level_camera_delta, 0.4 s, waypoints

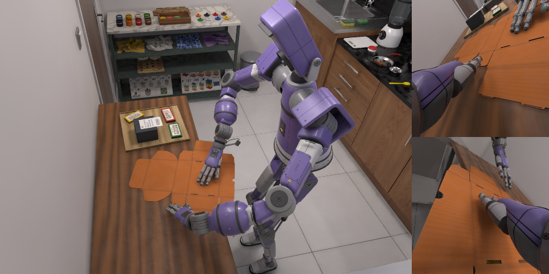R 65 1215 1054, -5 99 -9, -46 -10 -88, 31, tips 56 104 74, 27 144 96, 4 156 98, -18 146 97. L -55 1192 755, -6 99 8, 61 10 -79, 28, tips 56 -104 74, 26 -140 101, 4 -153 102, -17 -145 97. Base. Camera 2030, 2 67 74, 100 -2 0

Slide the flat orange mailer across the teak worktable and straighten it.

R503507505504501497484t500500500i500495505m500487515r501495505 L536478504482488482501t500500500i500497496m500500500r500500500 B500500500
